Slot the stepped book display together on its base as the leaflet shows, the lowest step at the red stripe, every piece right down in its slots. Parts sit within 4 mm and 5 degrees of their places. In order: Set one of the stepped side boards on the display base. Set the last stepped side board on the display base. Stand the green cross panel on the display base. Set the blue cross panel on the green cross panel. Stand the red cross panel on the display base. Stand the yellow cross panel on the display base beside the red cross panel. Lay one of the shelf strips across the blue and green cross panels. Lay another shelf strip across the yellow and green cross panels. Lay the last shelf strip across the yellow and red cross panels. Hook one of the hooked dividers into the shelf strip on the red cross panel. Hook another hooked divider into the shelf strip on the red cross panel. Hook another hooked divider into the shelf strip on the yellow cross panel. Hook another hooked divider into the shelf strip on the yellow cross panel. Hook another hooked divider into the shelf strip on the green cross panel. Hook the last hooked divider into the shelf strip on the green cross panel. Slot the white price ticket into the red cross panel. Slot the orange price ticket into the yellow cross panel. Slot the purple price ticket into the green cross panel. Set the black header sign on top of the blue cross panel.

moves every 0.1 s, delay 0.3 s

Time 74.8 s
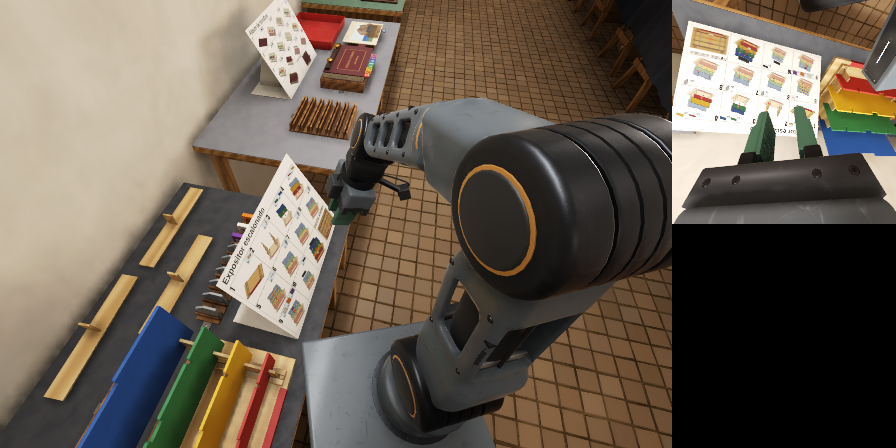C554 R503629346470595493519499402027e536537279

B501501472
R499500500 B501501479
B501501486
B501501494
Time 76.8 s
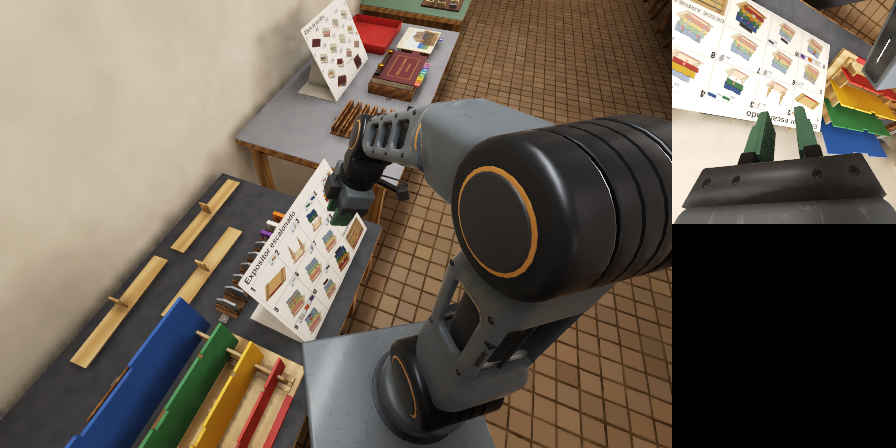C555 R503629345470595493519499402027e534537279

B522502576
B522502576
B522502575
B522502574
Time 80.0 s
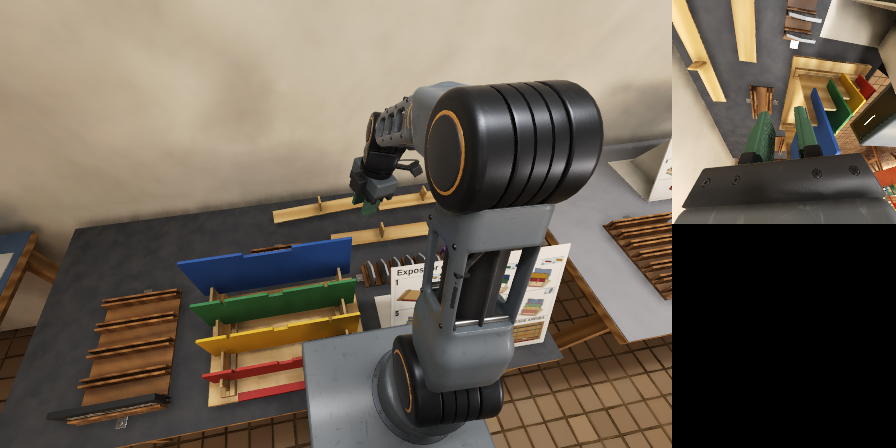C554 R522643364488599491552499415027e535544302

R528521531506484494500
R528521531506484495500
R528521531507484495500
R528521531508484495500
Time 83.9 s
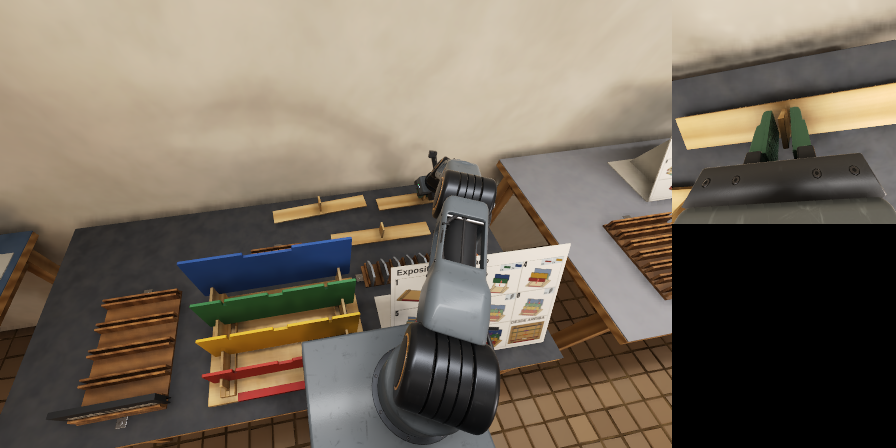C555 R580705429492591541598500518009e562611343

R500498500
R500491500
R500482500
R499471499
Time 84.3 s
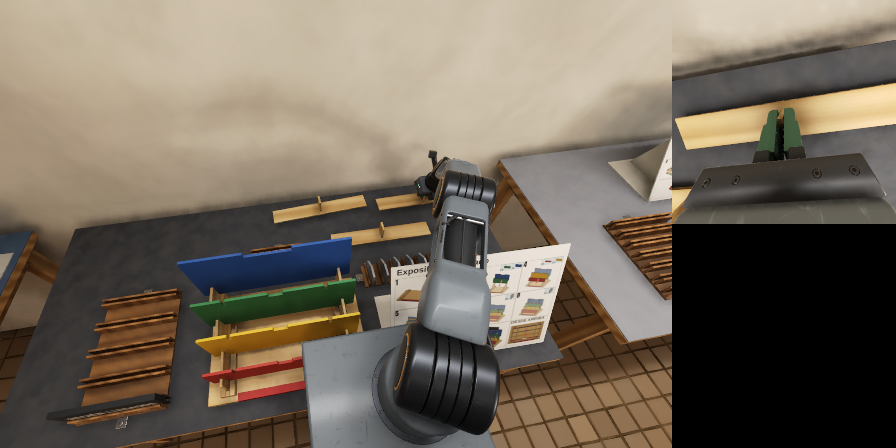C555 R580705429492591541598500518005e562610343

R497465497
R496469496
R497477497
R498487498
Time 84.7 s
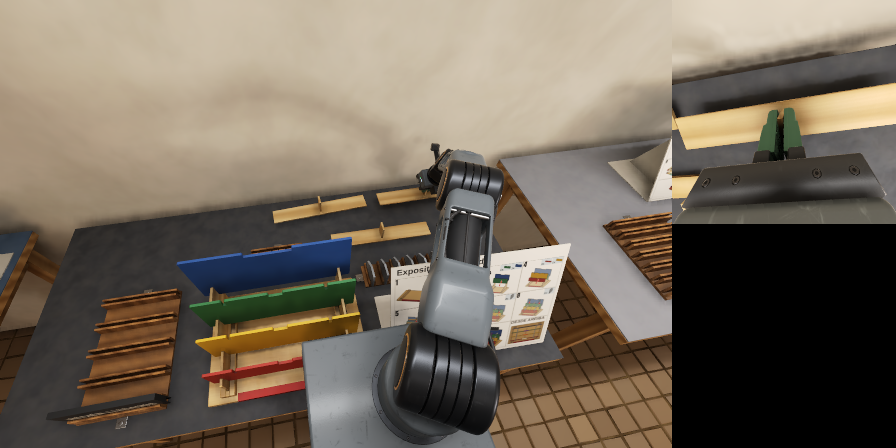C555 R579694428492591541598500518005e561600342

R499495499
hold
hold
R497490497
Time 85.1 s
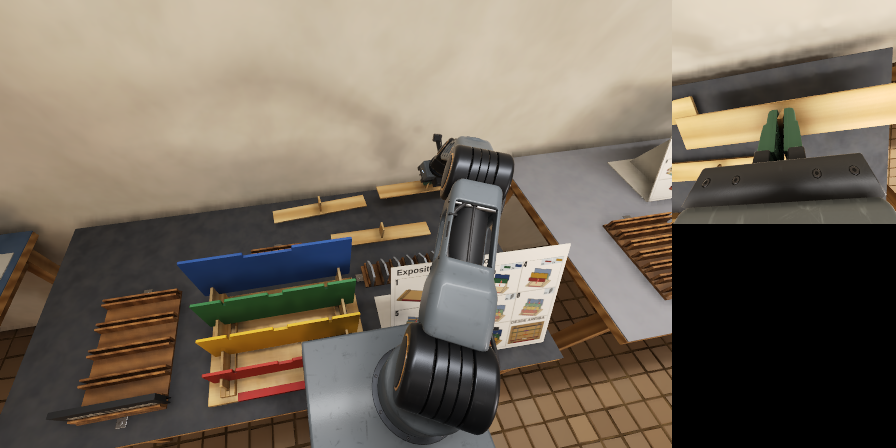C554 R578687427492591541598500518005e560594340

R494479494
R488468488501500499500
R482462482
R476460477
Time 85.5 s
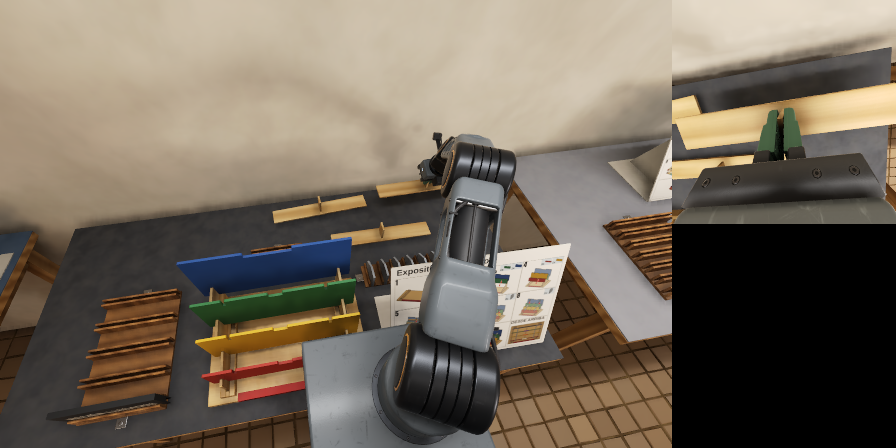C555 R577683426492591541598500518005e560589339

R471462473
R468466470
R466470468
R465475466
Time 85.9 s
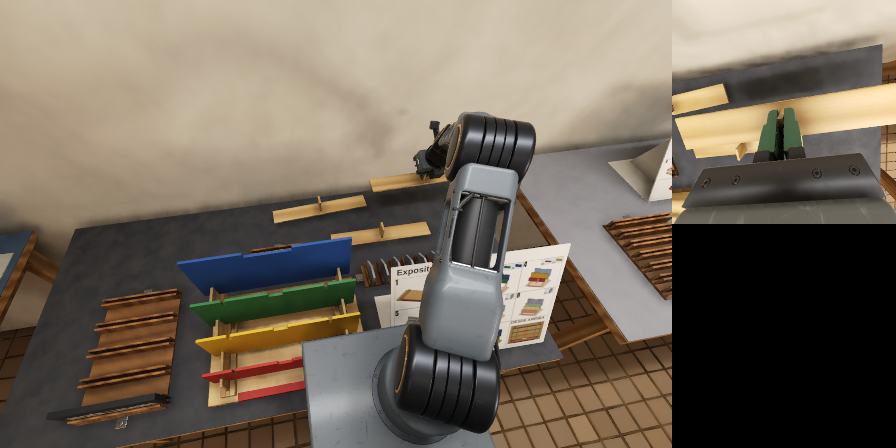C555 R567666417493590542598499518005e553569330

R463478465
R462480464
R462481464
R462481464
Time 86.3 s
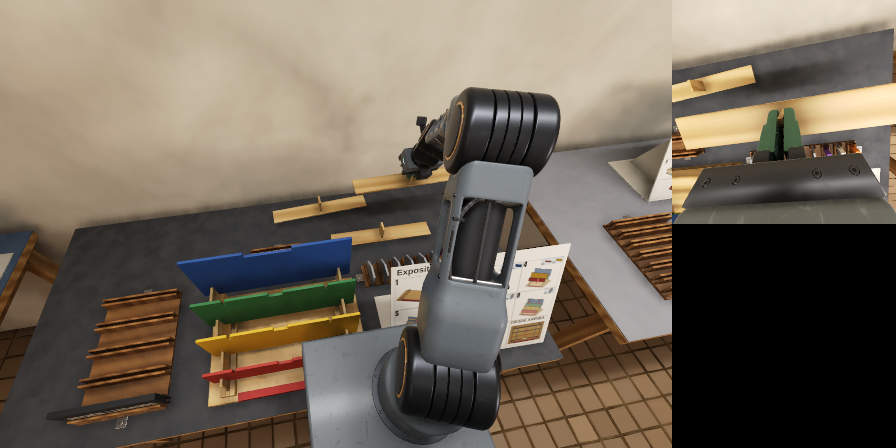C555 R551654402493590542598499518005e545553317

R462481464
R461482463
R461482463
R462482464
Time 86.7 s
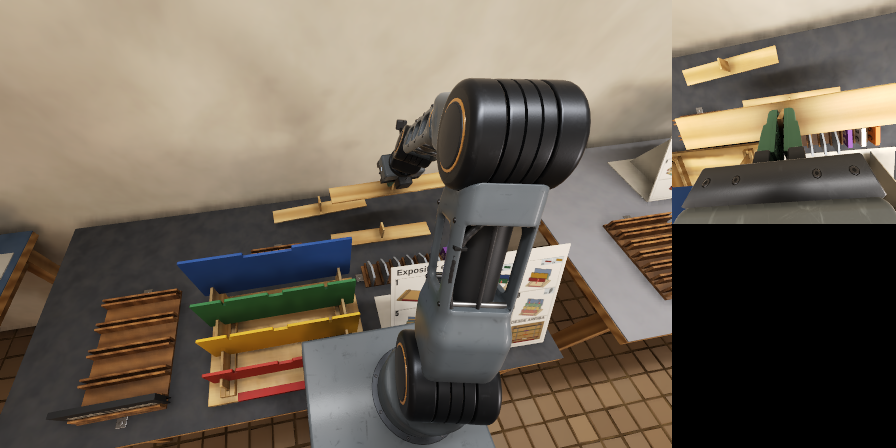C555 R537646388493590542598499518005e539546306

R462481464
R462481464
R462482464
R461482464499501501500
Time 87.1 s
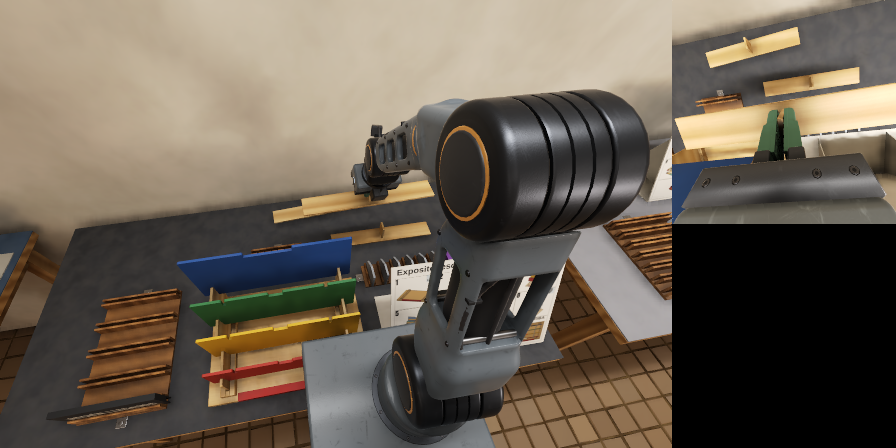C555 R518637370493590542598499518005e534538285

R461481464
R461481464
R461482463
R461484463
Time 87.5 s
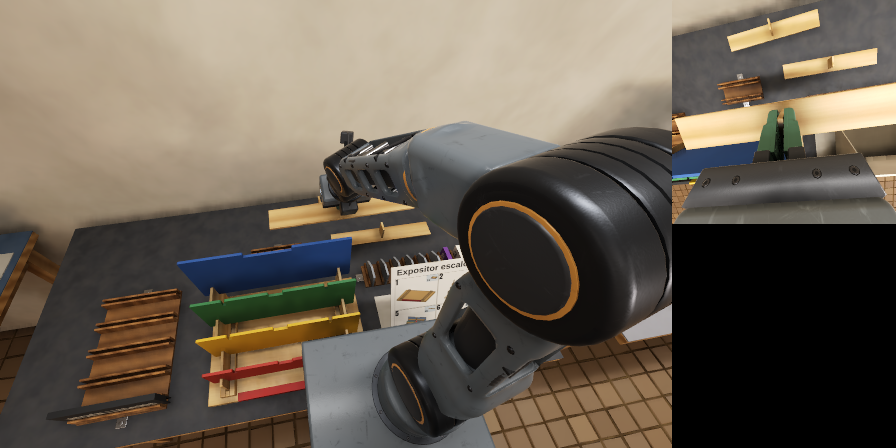C554 R501629354493591542599499517005e536536271

R461485463
R461487464
R461491464
R466499468
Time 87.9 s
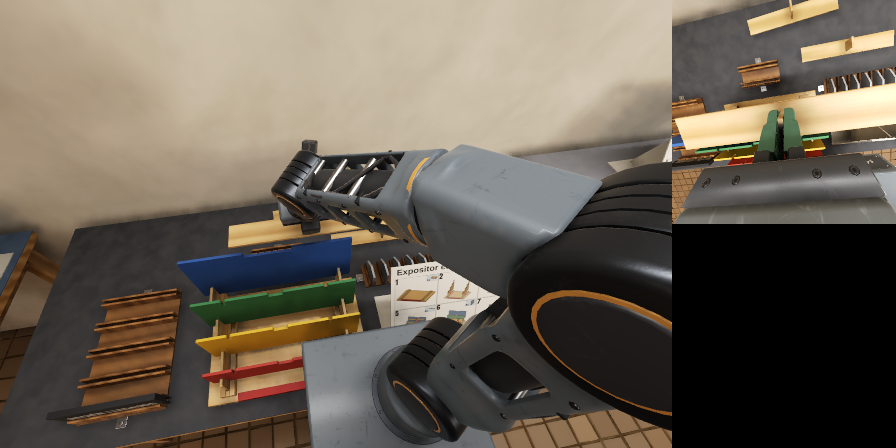C554 R486622340494591542599499517005e540536265

R473508475
R483521486
R491533494
R497543498
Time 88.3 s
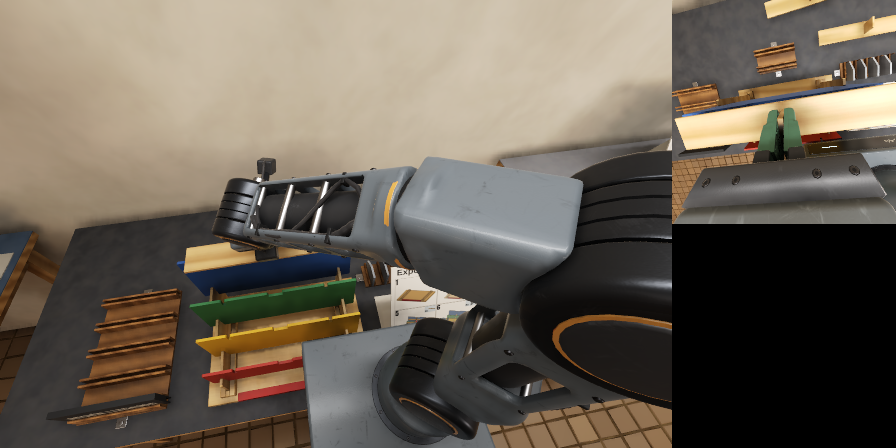C554 R470621324493591542598499517005e539536267

R499546500
R500538500
R500527500
R500514500
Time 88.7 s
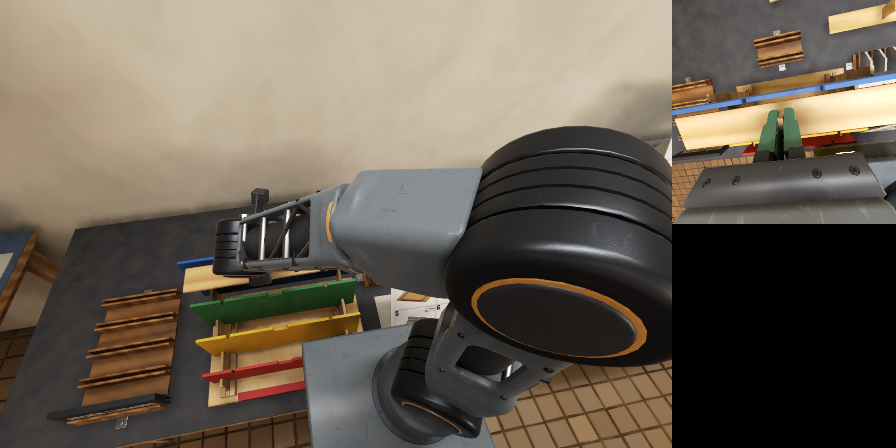C554 R467638323493591542598499517005e528537273

R500505500
hold
hold
hold
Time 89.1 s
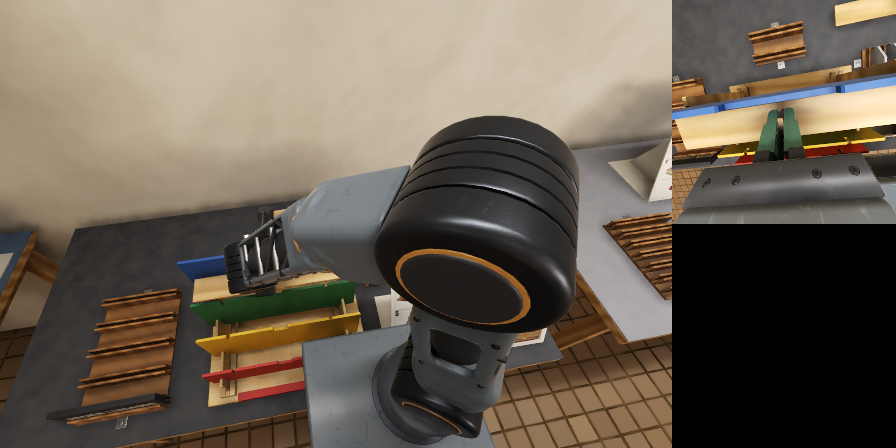C555 R467646323493591541598500517005e522538276

R500504503
R500508505
R500509503
R500510501
R501514500
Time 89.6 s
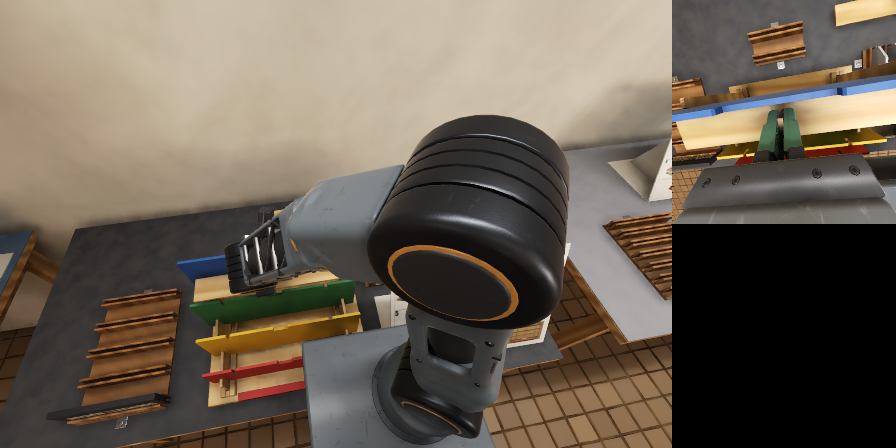C555 R467648324493591541598499518005e520538277

R500517500
R500517500
R500516499
R500512499
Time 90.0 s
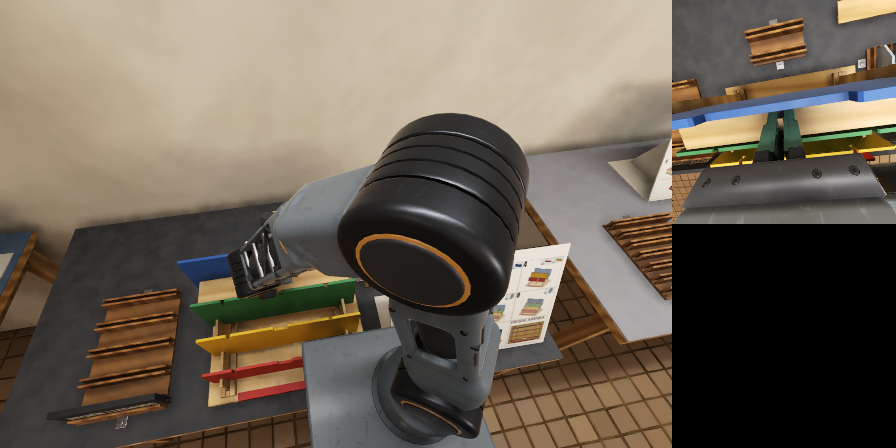C555 R467654324493591541598499517005e515540280

R500508500
R501504500
hold
hold
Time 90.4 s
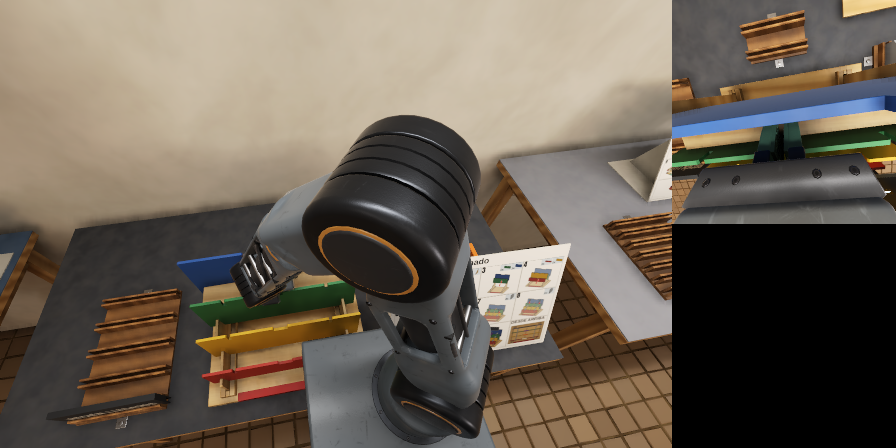C554 R467659324493591541598500517005e511542282

R500503500500500500521
hold
hold
hold
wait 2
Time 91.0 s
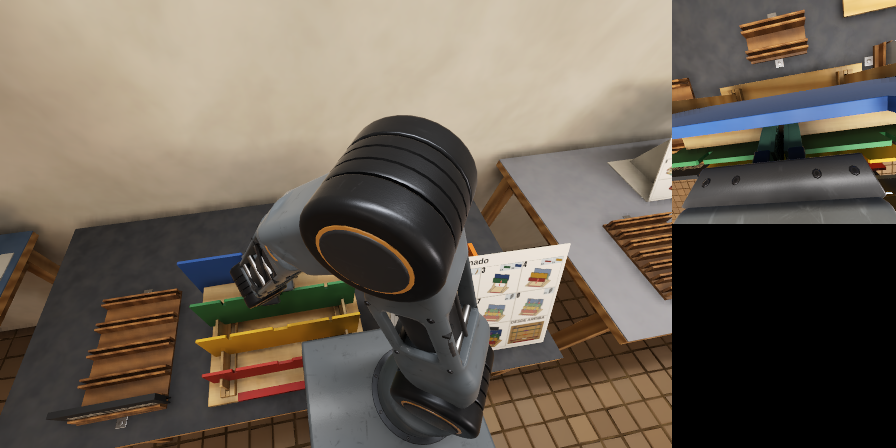C554 R467660323493591541598500517008e511542282

R500497500
R500490500
R500480500
R501467500
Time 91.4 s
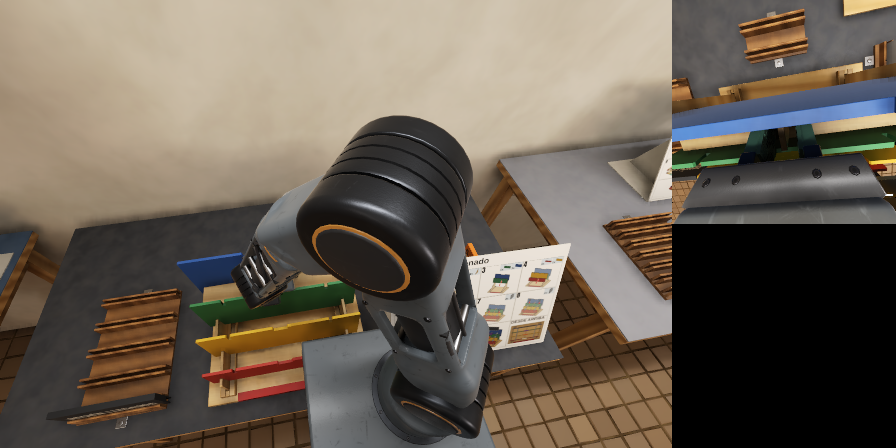C554 R467660324493591541598500517026e511542282

R501457500
R501454500
R501456503
R502465512499500499500
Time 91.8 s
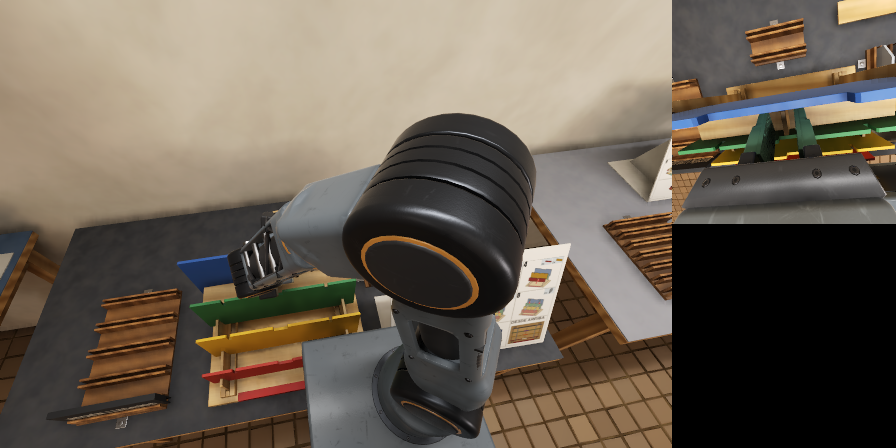C554 R468646324493591542598500517026e522538276

R505477521498500499500
R507489534498500499500
R509499544497500499500
R510507548497499499500
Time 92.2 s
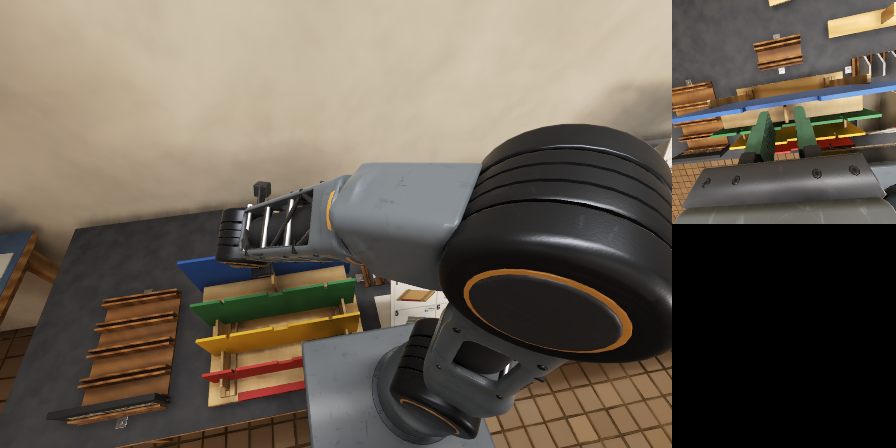C554 R469631329493591540598499518026e531536272

R511513549497499500500
R511517549497499500500
R510520549498499499500
R510521548498499499500
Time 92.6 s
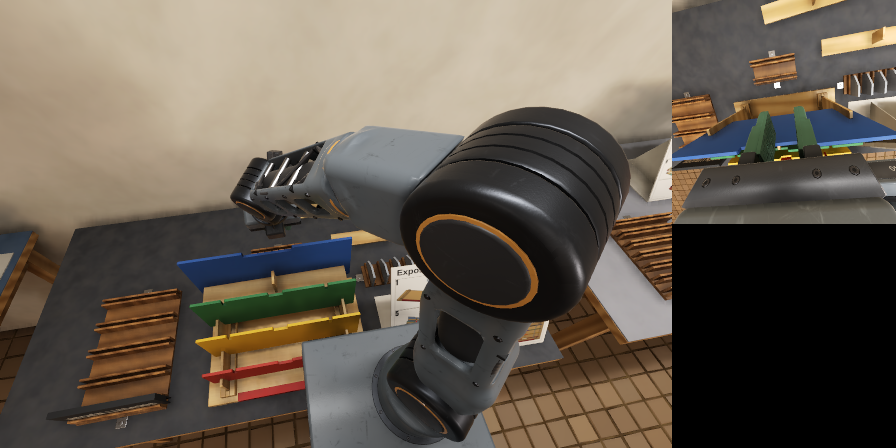C554 R473633349494593535598500519026e525538281

R511522547497499499500
R511523547498499499500
R510524546498499499500
R510525545497500499500
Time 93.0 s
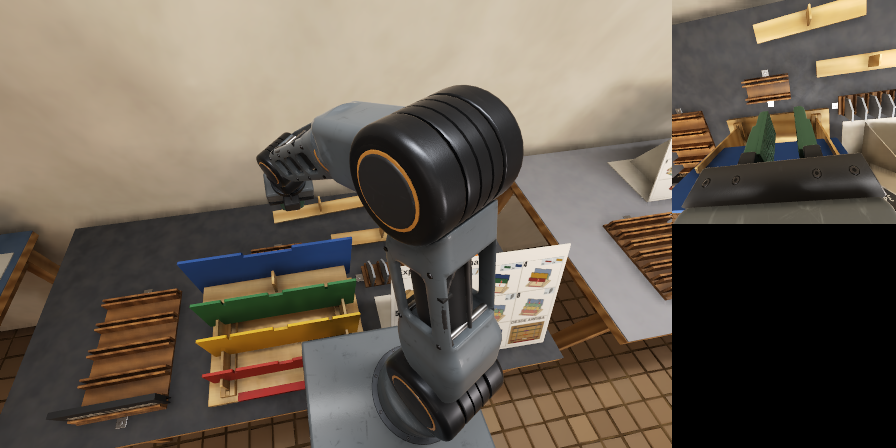C554 R478642370494595530598500520026e518544297

R510526545497500499500
R510529544498499499500
R509532542498499500500
R508535539498499500500
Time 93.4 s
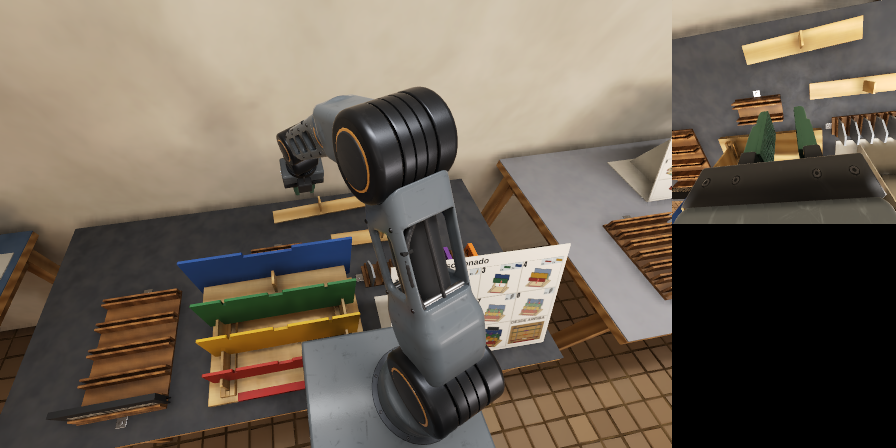C555 R482652390495597526598499521026e515555314

R508538536498499499500
R507542532
R506545527499500500500
R504546520
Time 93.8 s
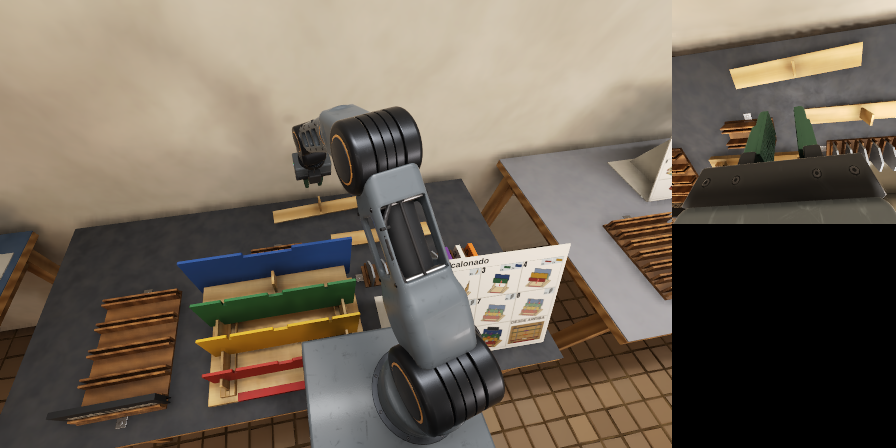C555 R486667407495598522597499523026e514572330

R503545513500500499500
R501537507
R500526503
R500515500
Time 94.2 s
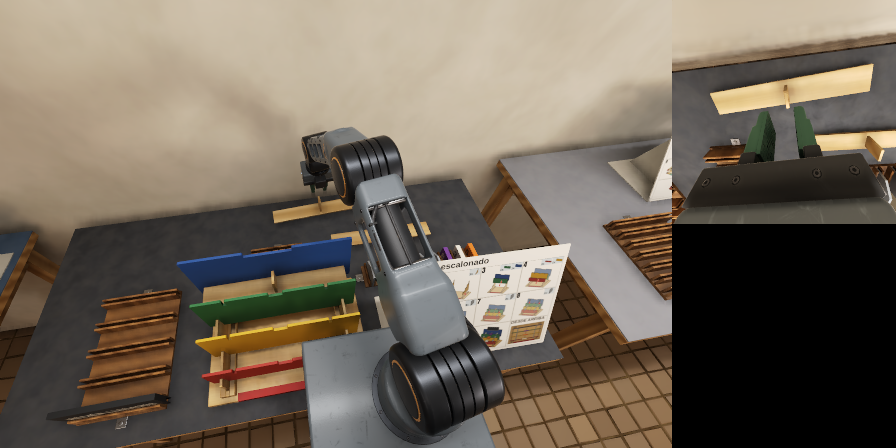C555 R488687417496598520597499523026e513591339

hold
R500502500
hold
hold
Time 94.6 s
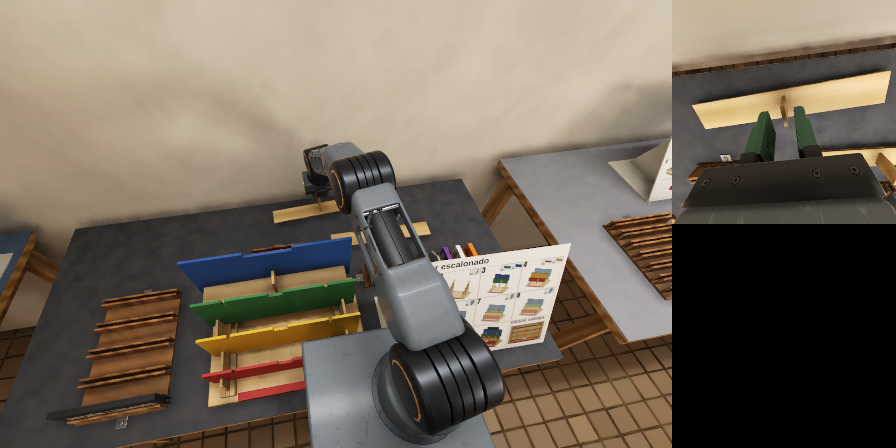C555 R489694417496598520597499523026e513597341

hold
R500508500
R500516500499500501500
R500519500
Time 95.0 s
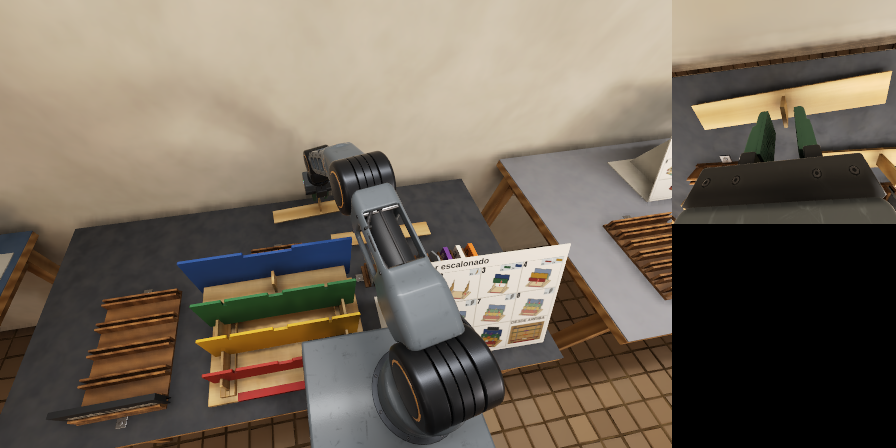C554 R488694417496598521597499523026e513598341

R500518500500500500500
R499515500
R499511500
R500505500
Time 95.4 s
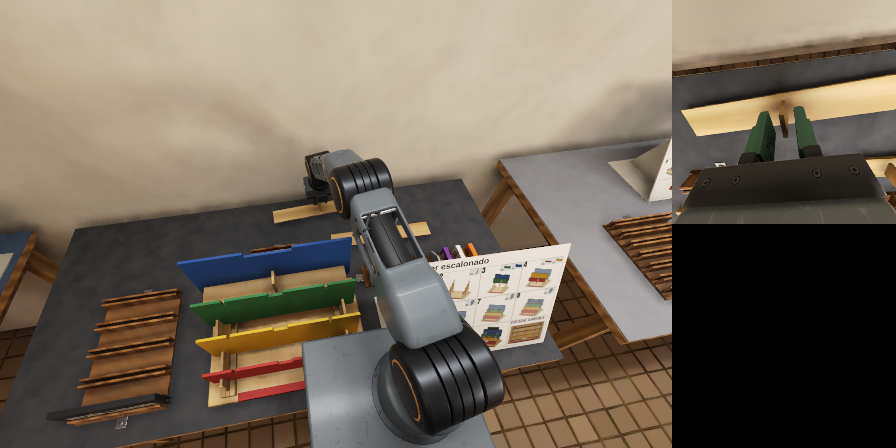C555 R488701417496598520597500523026e513602342

hold
hold
R500500500500500500474
hold
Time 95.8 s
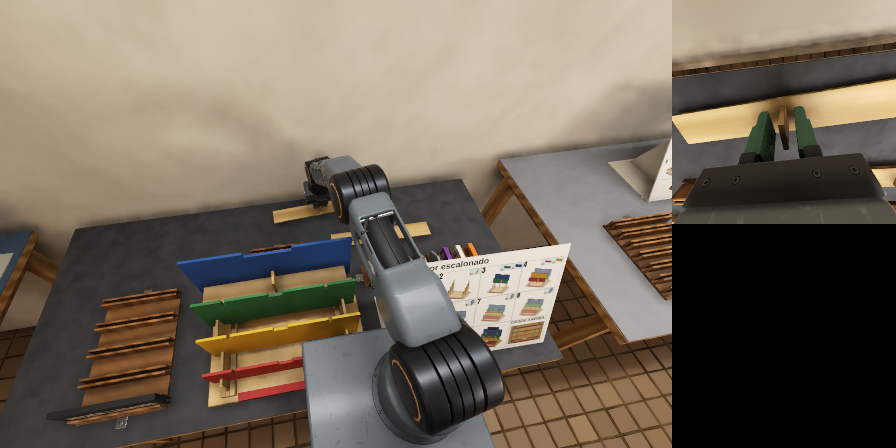C555 R488705417496598520597499523026e512606342

hold
hold
hold
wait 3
R500495500
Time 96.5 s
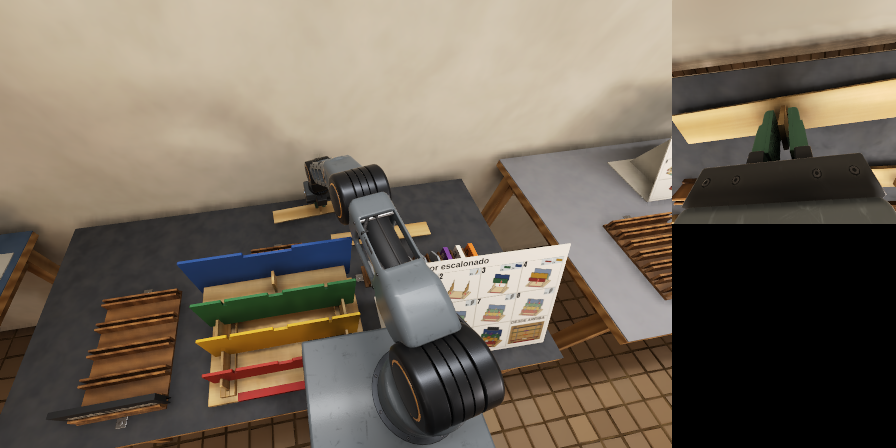C555 R488705417496598520597499523010e512606342

R500485499
R499473494
R496464485
R493458478500501500500
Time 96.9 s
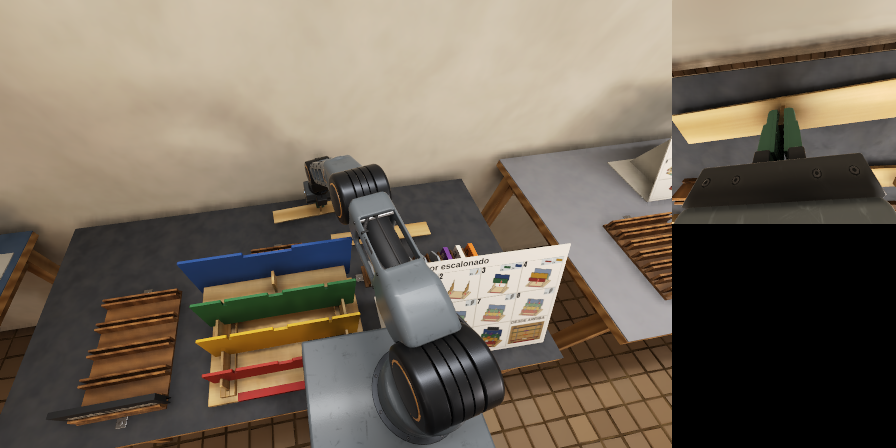C555 R488703417496598520597499523005e513604342

R492456473
R491456470
R491456469499501500500
R490457468
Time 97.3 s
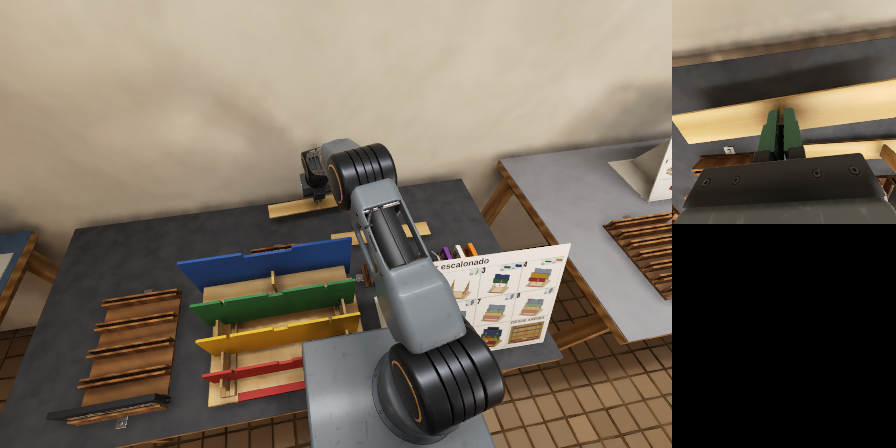C555 R486687410496598521598500522005e512584335

R490457468
R490457468500501500500
R490457468
R490458467
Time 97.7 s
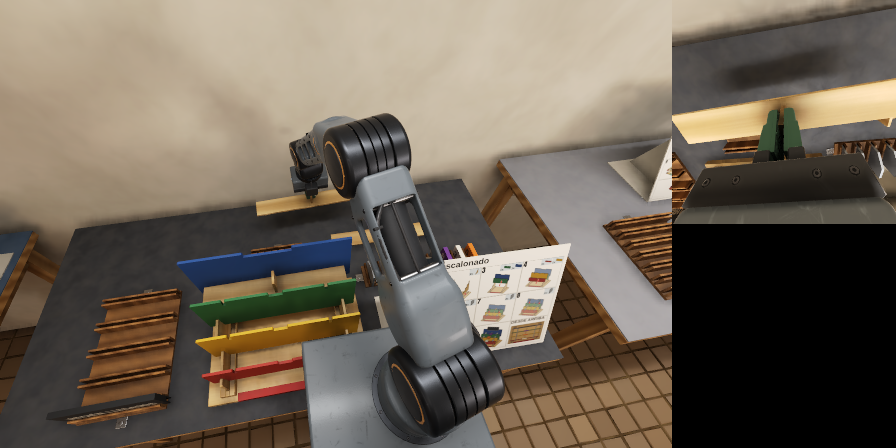C555 R482668396496598520598500521005e512565323

R490458467499501500500
R491458467
R490457467
R490458468
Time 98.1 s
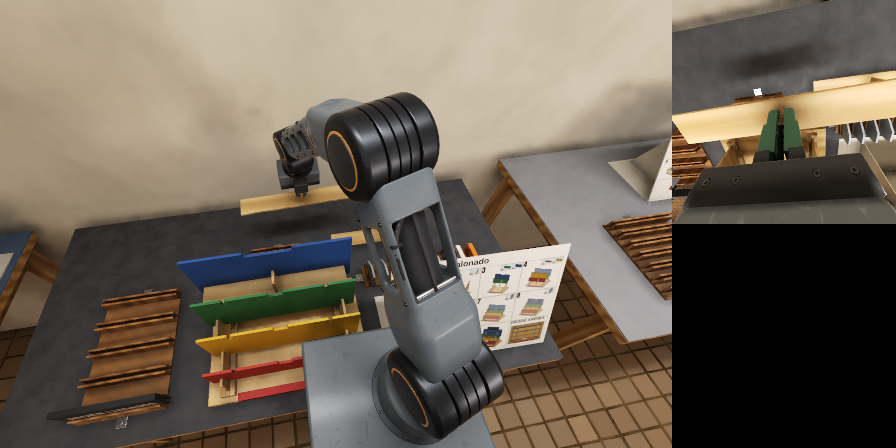C554 R478649382496598521598500520005e515551308

R491460470499501499500
R492467475
R494475481
R496484488
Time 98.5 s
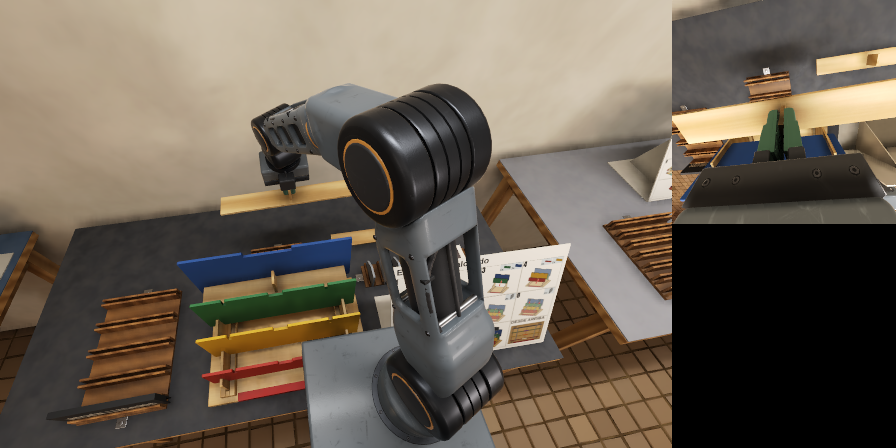C554 R474633370496598521598500519005e518544297

R498492495
hold
R499499500
hold
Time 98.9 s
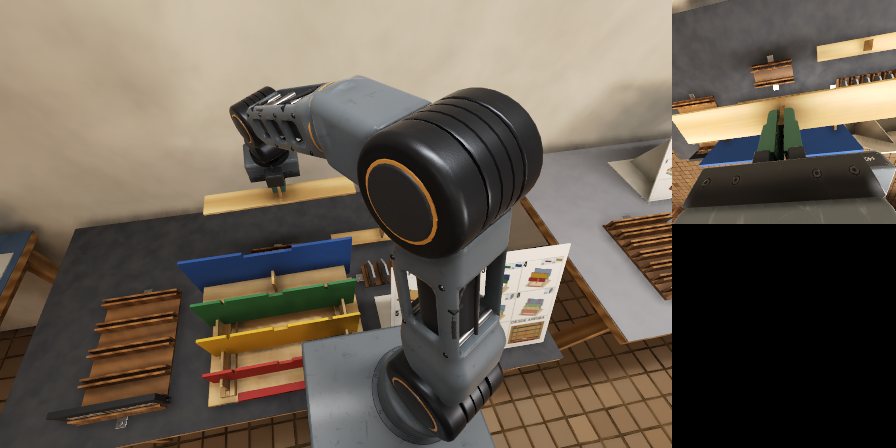C554 R471621361497598520598499518005e521541289

hold
hold
B496500500
B484500500
B469500501
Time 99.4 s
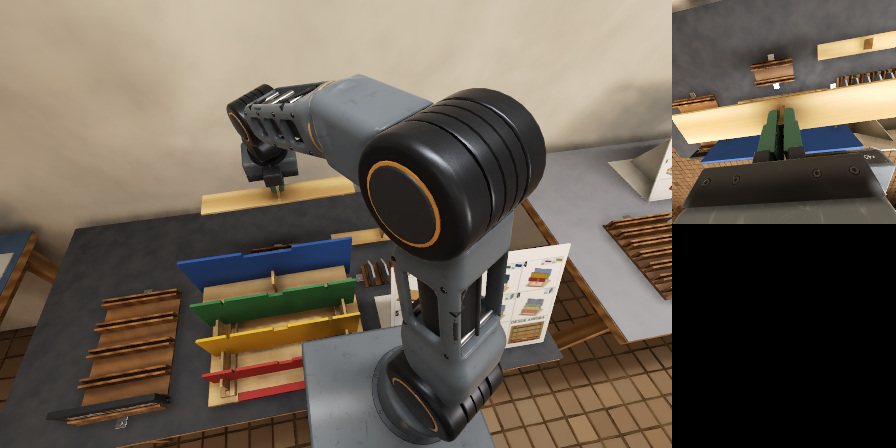C555 R471621361497598520598499518005e521541289

B456500502
B449500502
B448500502
B453500502
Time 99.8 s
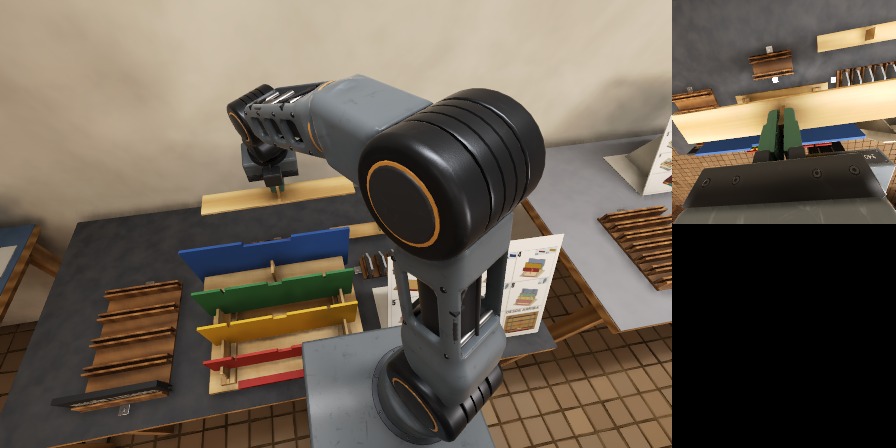C555 R471621361497598520598499518005e521541289

B464500501
B479500501
hold
R500501502
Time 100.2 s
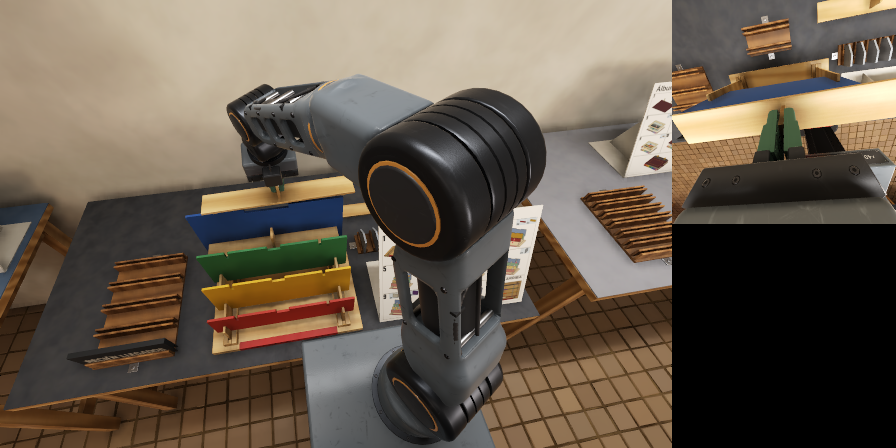C554 R471620361497598520598499518005e521540290

hold
hold
hold
hold
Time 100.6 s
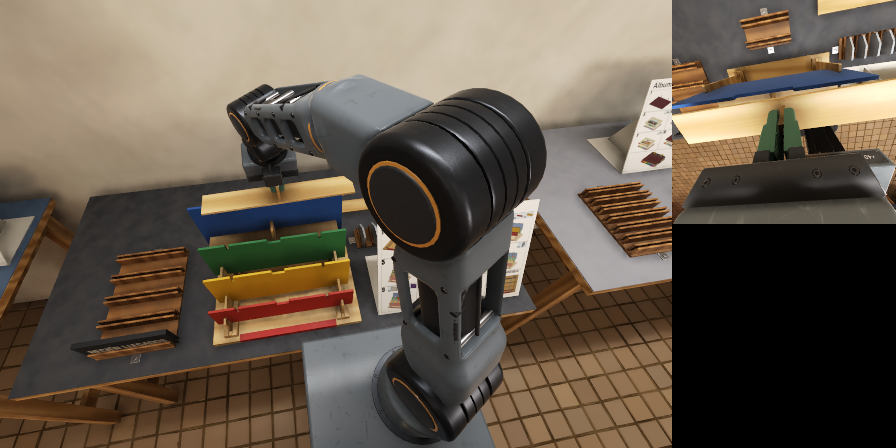C555 R471621361497598520598499518005e521540289

hold
hold
R498505494
R496511488
R494518480500501500500
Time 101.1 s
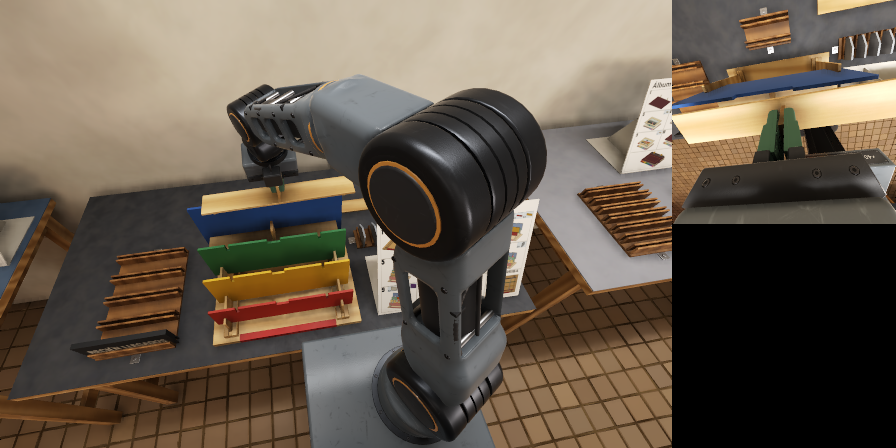C554 R471621361497598520598499518005e521540289

R492524474
R491529471500501500500
R491533471
R494535478500501500500
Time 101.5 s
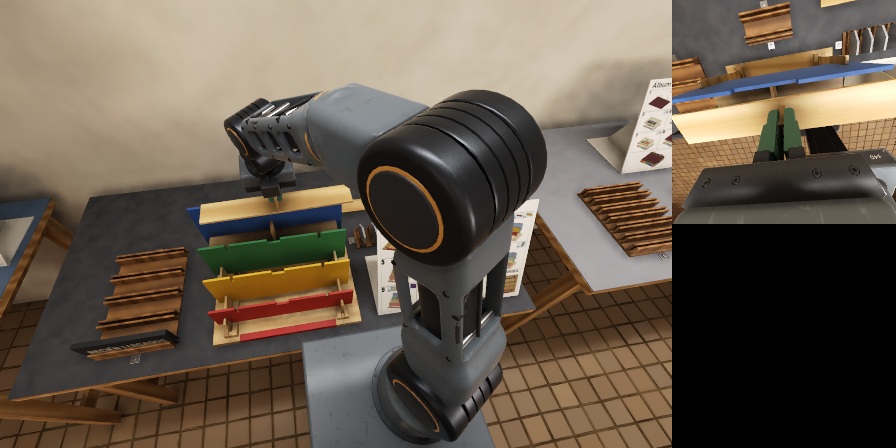C555 R469625356497598520598499518005e521540287

R496536486
R498537494
R500536499
R500529500
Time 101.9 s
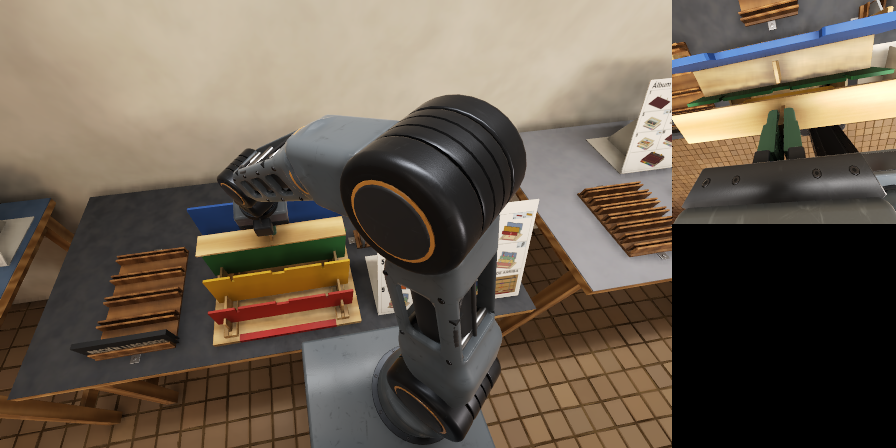C554 R465642344498598521599499516005e516542288

R500520500
R501511500
R501505500
hold
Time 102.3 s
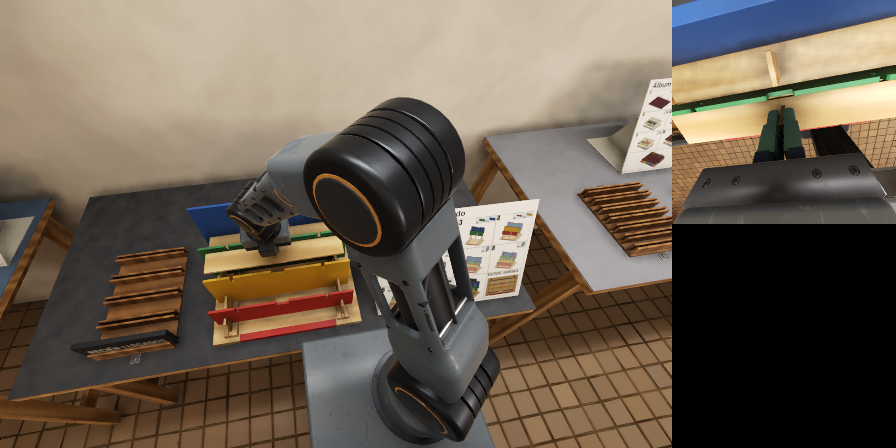C555 R465656342498598520599499516005e509546293

hold
hold
R499503501
R499507503
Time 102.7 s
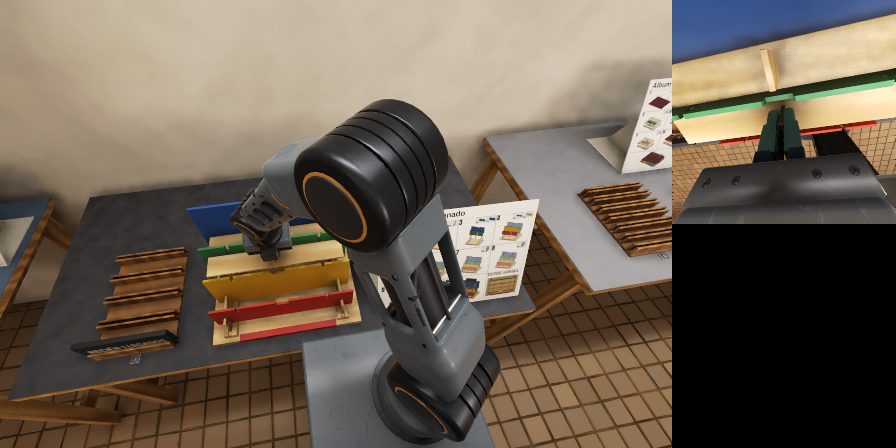C554 R465658342498598520599499516005e509546294

R499509503
R500510501500500501500
R500514500
R500517500
R500518499
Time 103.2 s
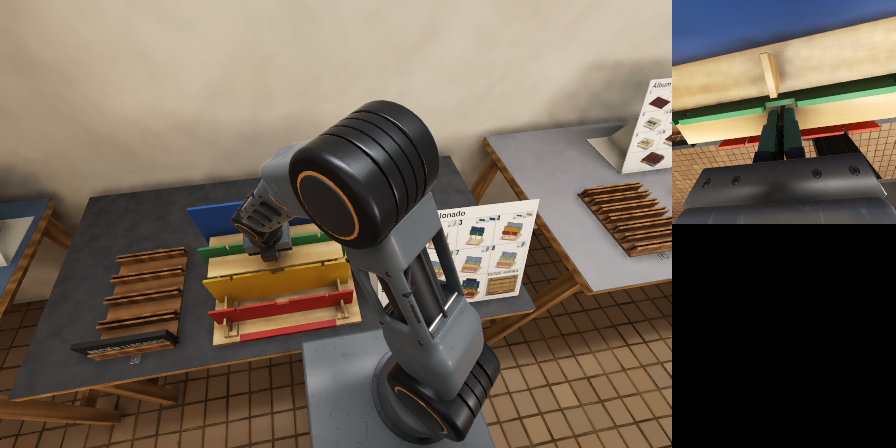C555 R465662343497598520599499516005e507548296

R500516499
R500512499
R501508500
hold
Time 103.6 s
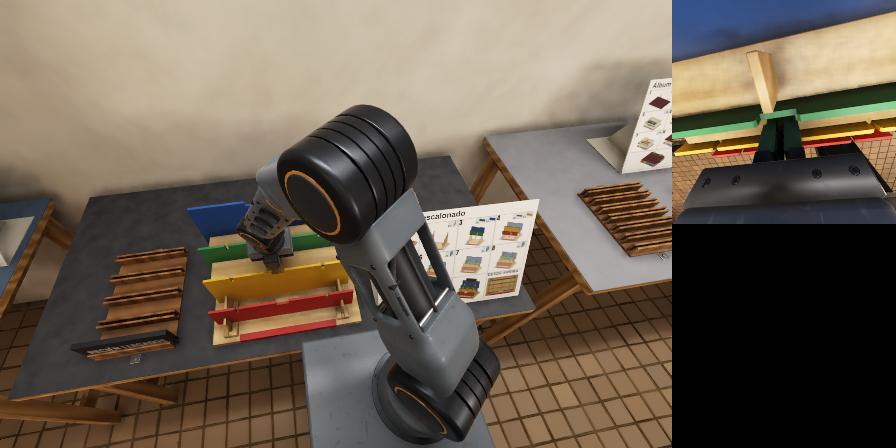C555 R465669343497598520599500516005e503552300

hold
hold
R500502500500500500521
hold
